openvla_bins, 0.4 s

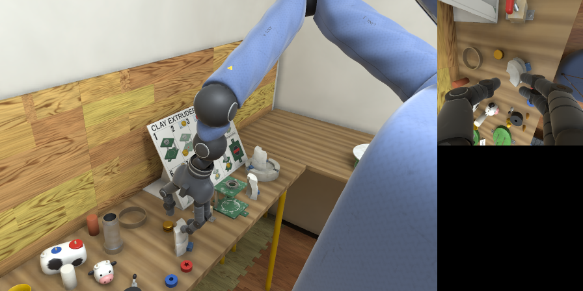R -104 192 912, -32 74 59, 80 55 -25, 38, tips 0 -31 176, 15 29 178, -15 30 178. Camera 721, 4 -88 -47

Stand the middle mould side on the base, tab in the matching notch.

129 133 131 128 128 128 63 128 128 128 128 128 128 128 128 128
